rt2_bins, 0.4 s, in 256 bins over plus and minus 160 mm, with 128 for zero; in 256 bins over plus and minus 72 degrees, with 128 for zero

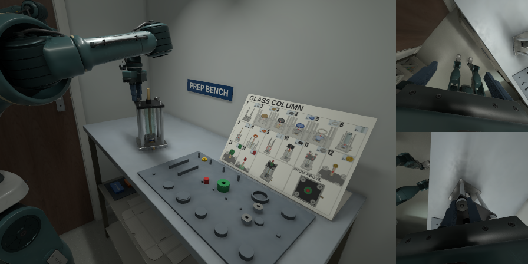R 523 -182 217, 0 0 -100, 99 -14 0, 24. L 393 137 338, 0 0 -100, 0 -100 0, 110. Base. Camera -299 -676 412, 91 22 -36, 25 -97 3

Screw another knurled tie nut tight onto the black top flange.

0 128 128 129 128 128 103 255 128 128 128 128 128 128 0 128 128 128
